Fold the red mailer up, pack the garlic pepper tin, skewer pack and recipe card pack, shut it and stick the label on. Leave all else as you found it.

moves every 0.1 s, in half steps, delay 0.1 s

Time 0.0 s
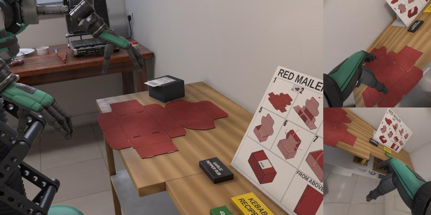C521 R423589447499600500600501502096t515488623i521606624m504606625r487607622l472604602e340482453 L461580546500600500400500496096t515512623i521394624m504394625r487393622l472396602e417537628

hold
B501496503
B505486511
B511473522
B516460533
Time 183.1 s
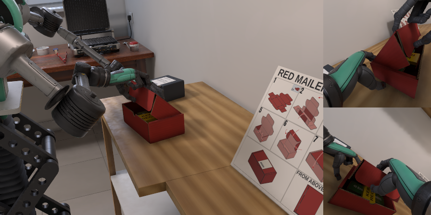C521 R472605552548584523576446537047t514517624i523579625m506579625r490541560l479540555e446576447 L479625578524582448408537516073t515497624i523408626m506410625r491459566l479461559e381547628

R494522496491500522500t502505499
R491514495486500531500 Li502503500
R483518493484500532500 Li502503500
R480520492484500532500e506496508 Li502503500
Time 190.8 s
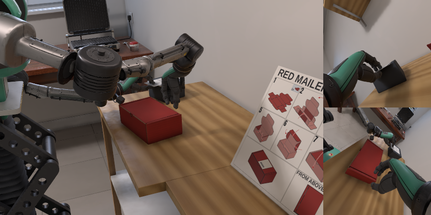C521 R500605525500600500459500591029t515525624i523568625m506569625r490540566l479539560e462551439 L479617617572547551462588473004t515461624i524443626m506442625r490460566l479461560e353593581

Lt500498500i499503499m500501500
Lt500495498i499506498m500504498r500500499l500500499
Lt501491496i498508497m500506497r500500497l500500497
Lt501487495i498509497m499507497l501500497
L498500501t501489495r500500497
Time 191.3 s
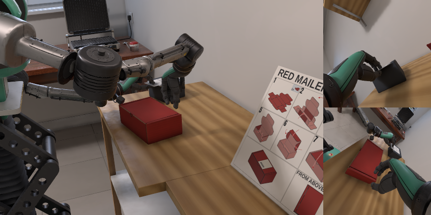C521 R500605525500600500459500591029t515525624i523568625m506569625r490540566l479539560e462551439 L479617617572547551462588473000t516458624i524444626m507443625r490460565l478461558e353593581

L494494496t501490496r500500497l501499498
L488486493l501500498
L475478485i498509497r500500497l500500498
L461468474r500500497l500500498
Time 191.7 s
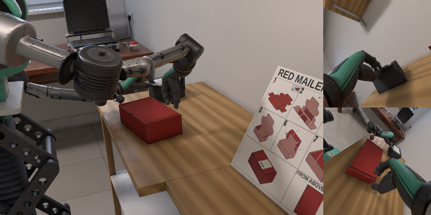C521 R501605525499600500459500591029t515525624i523568625m506569625r490540566l479539560e462551439 L478615616572547551461588473000t516456623i524445626m506444625r490460561l479460555e350593580

L454454469
L450448464r500499497l500499498
L440442458e430486465
L436440451e428480461
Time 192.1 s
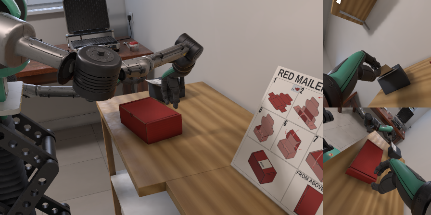C521 R500605524500600500459500591029t515525624i523568625m506569625r490540566l479539560e461551439 L468606609572547551461588473000t515456623i523446625m506445625r490460558l479460553e338591575

L457448438500502500500t501491497i499506498r500499499l500499498e451486457
L489460426e483498459
L520474413499504503500e515510475
L540480403497504504500i499507497r499499499e537516493
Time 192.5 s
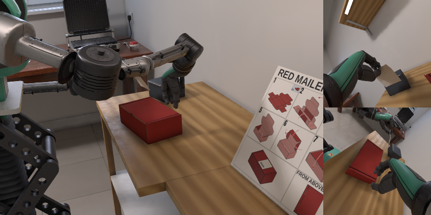C521 R500605524500600500459500591029t515525624i523568625m506569625r490540566l479539560e461551439 L461596595572548550461588473000t515456623i523446625m506445625r490459557l478458551e333590567

L548484402496506506500e548520499
L545486401496506506500e555520505
L537492398497506504500e557516508
L531496394497506504500e558514505
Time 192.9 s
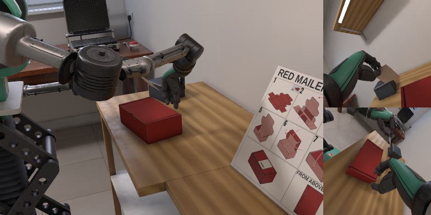C521 R500605525500600500459500591029t515525624i523568625m506569625r490540566l479539560e462551439 L471593575572551546457586472000t515457623i524446625m506445625r490458556l478458551e344594567

L527502394497506504500e563512506
L526502392496506506500e570510507
L524502393496506506500e578506505
L523502400497506504500e571504490
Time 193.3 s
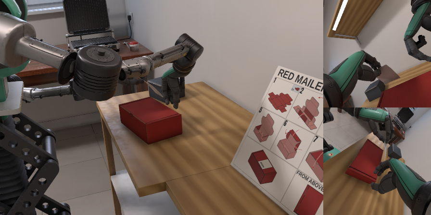C521 R500605525500600500459500591029t515525624i523568625m506569625r490540566l479539560e462551439 L476593553572554543453584472000t515457623i524447625m506445625r490458556l478458551e358596568

L514502436499504503500e541504485
L506500475
hold
hold
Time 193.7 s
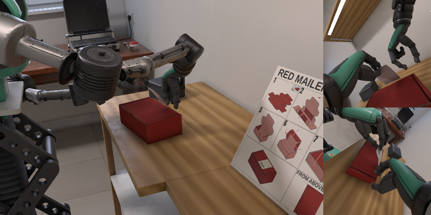C521 R500605524499600500459500591029t515525624i523568625m506569625r490540566l479539560e462551439 L479594541572556541451583473000t515457623i524447625m506445625r490458556l478458551e363597566

hold
hold
R499504507 L499502498500498500500
R496506515 L498506496500496500500t500491497m500506498r500499499
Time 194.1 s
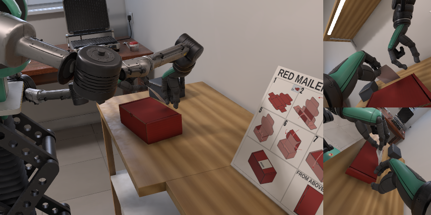C521 R500605525500600500459500591029t515525624i523568625m506569625r490540566l479539560e462552440 L479594542572556541451583473000t515457623i524447625m506445625r490458556l478458551e363597566

R494508520 L498510496
R496508520 L499514498
R496508520 L488524494
R495506518500502500500 L477534489
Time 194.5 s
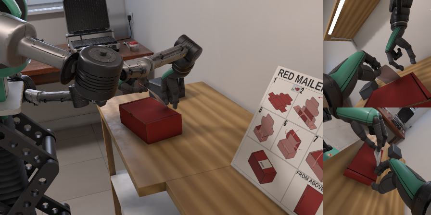C521 R499607529499600500459500591029t515525624i523568625m506569625r490540566l479539560e462552443 L479596541571556542452583472000t515457623i524447625m506445625r490457556l478458551e363597565

R495506518 L473540486
R495508518 L476542487
R495508518 L481544489
R492508521 L485544492
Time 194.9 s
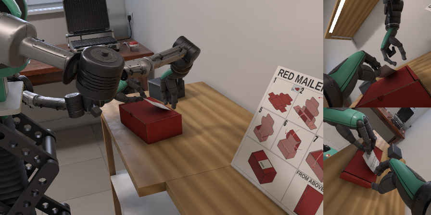C521 R499608532499600500460500592029t515525624i523568625m506569625r490540566l479539560e462553446 L473605538572556542452583472000t515457623i524447625m506445625r490457556l478458551e360597565

R482512537 L491528495
R472516553e502504532
R469518559e500504538
R473518555e499506536
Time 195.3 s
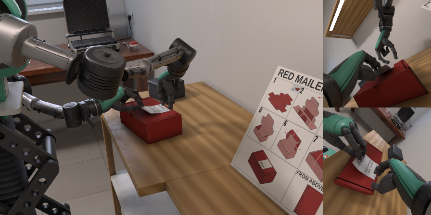C521 R494611541499600500460500592029t515525624i523568625m506569625r490540566l479539560e462554452 L472610537572556542452583472000t515457623i524447625m506445625r490457556l478458551e360597565

R479522539e495510527
R486524522
R495514509
R496512502t499502500
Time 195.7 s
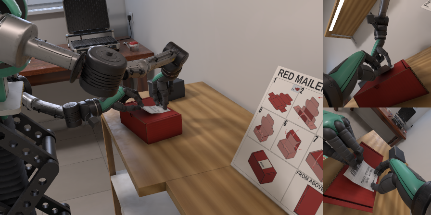C521 R491614548500600500460500592032t516522625i523568625m506569625r490540566l479539560e462556456 L472609537572556542452583472000t515457623i524447625m506445625r490457556l478458551e360597565

Rt499504500 L500500500
hold
Rt500506499 Lt500492497i499505498m500504497
Lt500497499i500502499m500501499
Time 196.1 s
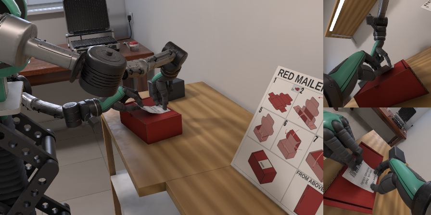C521 R491614548500600499460501592032t515521625i523568625m506569625r490540566l479539560e462555457 L472609537572556542452583472000t515457624i524447625m506445625r490457556l478458551e360597565

Rt500507499 Lt500501500i500499500m500499500
Lt500502500i500499500m500499500
Rt499507499 Lt500502500i500498500m500498500
Lt500503500i500497500m500497500
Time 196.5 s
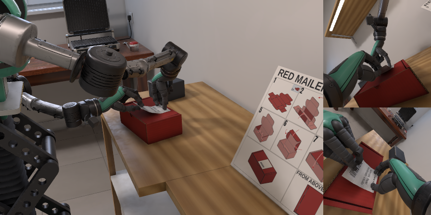C521 R491614548500600499460501592030t515524624i523568625m506569625r490540566l479539560e462556456 L472609537572556542452583472000t515459624i524445625m506444625r490457556l478458551e359597565

Rt500506499 Lt500507500i500494500m500494500r500501501l500501501
Rt500505499 Lt500510500i500494500r500501502
Lt500510500r500500505l501502505
Lt500508500r500501504l501501504
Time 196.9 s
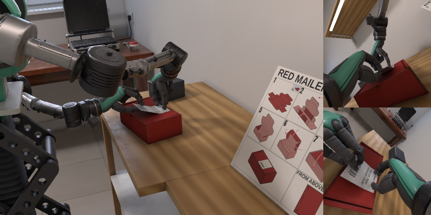C521 R491615548500600500460500592026t515527624i523568625m506568625r490540566l479539560e462556456 L472609537571556542452583472013t515467624i524439625m506439625r490458557l478459552e360597565

Rt500502500 Li499499500r500501507l501502504
Rt500501500 Ll501502503
Rm501502501 Lt500500501r500501505l501501503
Rt500500501 Lr500500502
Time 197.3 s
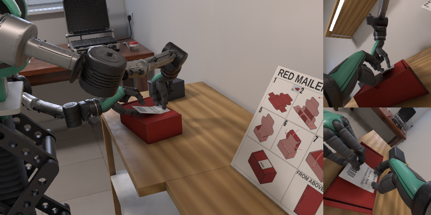C521 R491615548500600500460500592026t515527624i523568625m506568625r490540566l479539560e461556456 L472609538572556542452583472020t515473624i523438625m506438625r490460564l479462557e360597565

Lt501498500
Rt499499500m500502501 Lt501497500l500499501
Rt499498500
Lt501497500
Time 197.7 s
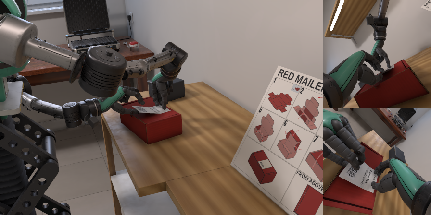C521 R491615548500600500460500592026t515527624i523568625m507568625r490540566l479539560e461556456 L472609537572556542452583472018t515471624i523438625m506438625r490460566l479461559e359597565

Rt500498501 Ll500500501
Rt500497501 Lt500498500
Rm500503501 L494500496
L484500490
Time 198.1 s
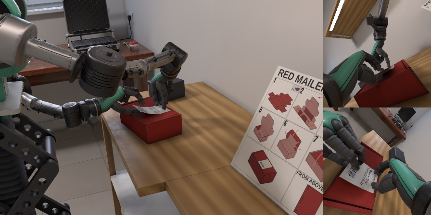C521 R491615548500600500460500592026t515527624i523568625m507568625r490540566l479539560e461556456 L472609537572556542452583472015t515468624i523438625m506438625r490460566l479461560e359597565

Rt500496500 L476500487
Rt498496500 L471498485t500501500i500499500m500499500
R497510495 L470496516498506505500t500507500i500493500m500493500
R491508491t498496501 L470492557496516511500t500513500i500488501m500488501
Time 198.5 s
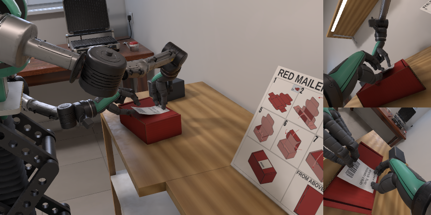C521 R490615548500600500460500592028t516526624i523568625m506569625r490540566l479539560e461556456 L466609535572556542451583472016t515468625i523437625m506437625r490460566l479461560e355596566

R485508487t498496501 L465490585494524514500t500517499i500484500m500484500
R481508487t499495501m500501501 L464486591494528516500t500518500i500483500m500483500
R481508487t501496501 L465486590494528516500e449440629
R482508486 L465486588494526516500m500493500e458422631
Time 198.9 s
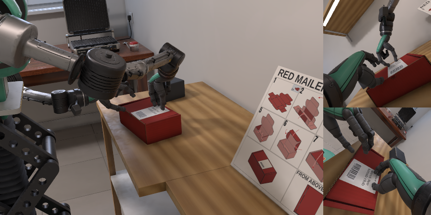C521 R487615547500600500460500592031t512524624i523568625m506570625r490540566l479539560e461557453 L459607551571565527439576478054t515487624i523419625m506419625r490460566l479461560e342588590

R482508486t503498501m500500501 L466486587494526516500
R480508485t504499501 L467486589496526515500t500499500i500501500m500501500
R473508482 L477486591495520513500t500504500i500495500m500496500
R465510479t504500500 L491488593497508512500t500510500i500490500m500490500
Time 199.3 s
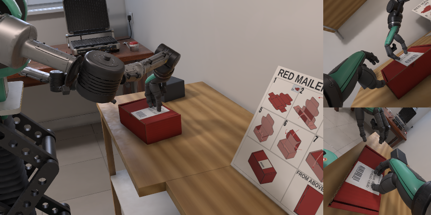C521 R484615545500600500460500592032t513522625i523568625m506569626r490540566l479539560e460557448 L452605569567574511427568488061t515491625i523415625m506415625r490460566l479461560e337565615

R461510474t504501500 L502488597499500512500t500516500i500485500m500484500e515396568
R458510473t504501500 L505490598499498512500t500517498i500486500m500483500
R458510473t504501500m500501500 L505488599499500512500m500488500
R457510476 L505488598499500512500i500494499
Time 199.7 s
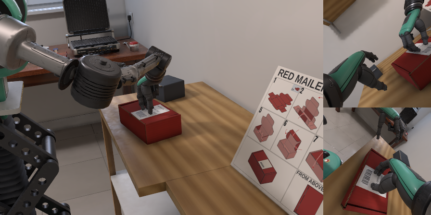C521 R476615540500600500460500592030t515523625i523568625m506569626r490540566l479539560e459558441 L452603588561579508422561488096t515509624i524398625m506397626r490460566l479461560e340543628

R469508482t503501499 L502490570
R483508488 L502496532502498504500
Rt501500500
Rm501500500
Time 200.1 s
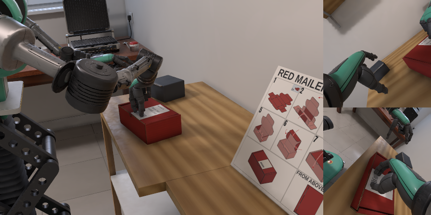C521 R472615538500600500460500592029t517525624i523568625m506569625r490540566l479539560e458558438 L452601600557582508419557488096t515512623i524395624m506394626r490460566l479461560e344531632

Rt499501500
R499492494t499498501i500502501m501502501
R504464489t499485502i501515503m500515502e507480488
R517444474t499472501i501530501m500530501e508470474
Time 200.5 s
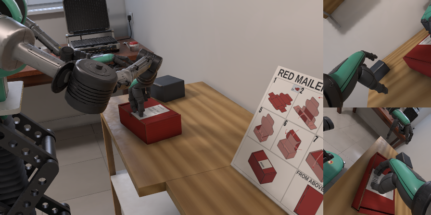C521 R471614537500600500460500592031t516524625i523570626m507570626r490540566l479539560e458557437 L452601600557582509419557488096t515512623i524395624m506394626r490460566l479461560e344531632

R535446443t499469499i500532498m499528501e502468457
R551458420500500500500t500476497m500523498
R559462410t500487497i499510497
R559464410
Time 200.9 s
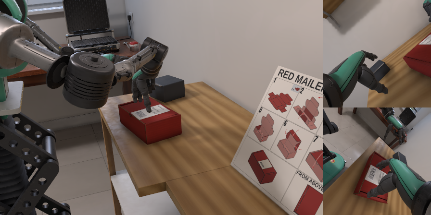C521 R479604525500600500460500592096t515491624i524604625m506603626r490540566l479539560e457551427 L452601600557582509419558488096t515512623i524395624m506394626r490460566l479461560e344531632

R560464412
R558464412
R558464412
R548470428
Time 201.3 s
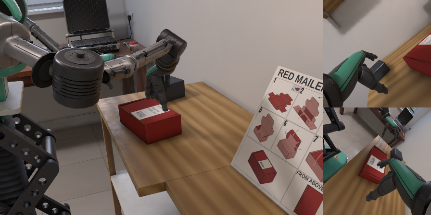C521 R491596507500600500460499592096t515488623i523606624m507606625r490540566l479539560e455546418 L452601600557582509419557488096t515512623i524395624m506394626r490460566l479461560e344531632

R526484461e498484487
hold
hold
hold
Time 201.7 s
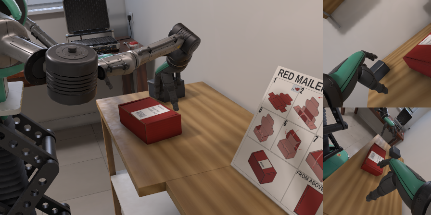C521 R496593500499600500460500592096t515488623i523606624m507606625r490540566l479539560e454544417 L452601600557582509419557488096t515512623i524395624m506394626r490460566l479461560e344531632

hold
hold
hold
hold
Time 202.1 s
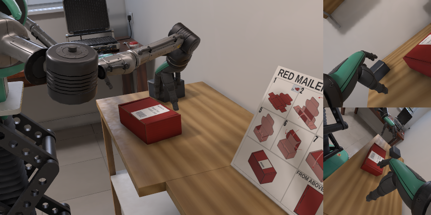C521 R496594500500600500460500592096t515488623i523606624m507606625r490540566l479539560e454544417 L452601600557582509419557488096t515512623i524395624m506394626r490460566l479461560e344531632

hold
hold
hold
hold
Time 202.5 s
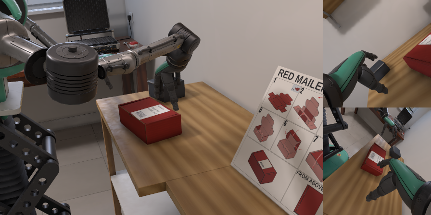C521 R496594500500600500460500592096t515488623i523606624m507606625r490540566l479539560e454544417 L452601600557582509419557488096t515512623i524395624m506394626r490460566l479461560e344531632

hold
hold
hold
hold
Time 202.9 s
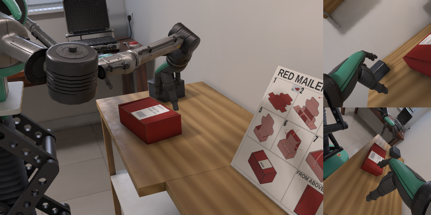C521 R496594500500600500460500592096t515488623i523606624m507606625r490540566l479539560e454544417 L452601600557582509419557488096t515512623i524395624m506394626r490460566l479461560e344531632

done
